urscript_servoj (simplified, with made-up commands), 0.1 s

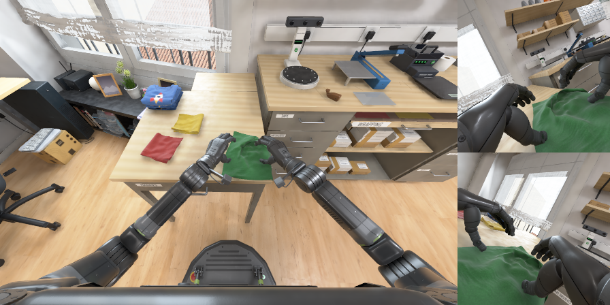R joints 12 39 -30 111 24 -19 27, 504 -133 815, 49 44 -75, 74 25 63, 56, tips 15 12 124, 21 82 125, 4 83 125, -13 83 122, -27 86 109. L joints 18 18 -40 107 -7 -32 43, 511 -9 820, 51 -43 -75, -75 20 -63, 69, tips 15 -6 125, 21 -89 125, 4 -89 125, -13 -89 122, -28 -91 108. Torso joints 258. Base. Head 0 49. Camera 104 -1 1339, 61 0 -80, 0 -100 0
right: servoj([0.2161, 0.6888, -0.5199, 1.9287, 0.4142, -0.3259, 0.4688])
right: rq_move(107)
right: set_thumb([0.015, 0.012, 0.124])
right: set_index([0.021, 0.082, 0.125])
right: set_middle([0.004, 0.083, 0.125])
right: set_ring([-0.013, 0.083, 0.122])
right: set_little([-0.027, 0.086, 0.109])
left: servoj([0.3184, 0.3132, -0.6983, 1.8720, -0.1174, -0.5632, 0.7486])
left: rq_move(73)
left: set_thumb([0.015, -0.006, 0.125])
left: set_index([0.021, -0.089, 0.125])
left: set_middle([0.004, -0.089, 0.125])
left: set_ring([-0.013, -0.089, 0.122])
left: set_little([-0.028, -0.091, 0.108])
set_torso([0.258])
set_base([0.000, 0.000, 0.0000])
set_head([0.0008, 0.8496])

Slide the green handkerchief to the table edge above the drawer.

right: servoj([0.1633, 0.6921, -0.4921, 1.9699, 0.3932, -0.3305, 0.4730])
right: rq_move(103)
right: set_thumb([0.015, 0.010, 0.124])
right: set_index([0.021, 0.083, 0.125])
left: servoj([0.2767, 0.3158, -0.6930, 1.9114, -0.1409, -0.5712, 0.7471])
left: rq_move(69)
left: set_thumb([0.015, -0.004, 0.125])
left: set_middle([0.004, -0.090, 0.125])
left: set_ring([-0.013, -0.090, 0.122])
left: set_little([-0.027, -0.092, 0.109])
set_base([0.000, 0.000, -0.0001])
